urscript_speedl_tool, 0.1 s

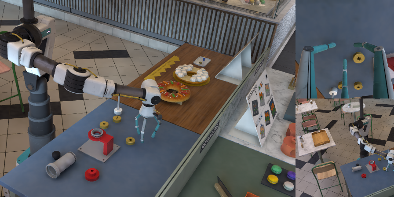R 89 1133 1444, 0 100 0, -96 0 -27, 71, tips 0 -42 200, 36 21 199, -36 21 199. Base. Camera 1170, 5 53 85, 100 -9 0

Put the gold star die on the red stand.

speedl(in_tool([-0.026, 0.140, -0.088, -0.01, -0.01, -0.65]), a=5)
rq_move(152)
set_thumb([0.000, 0.000, 0.000])
set_index([0.000, 0.000, 0.000])
set_middle([0.000, 0.000, 0.000])
set_base([0.000, 0.000, 0.00])
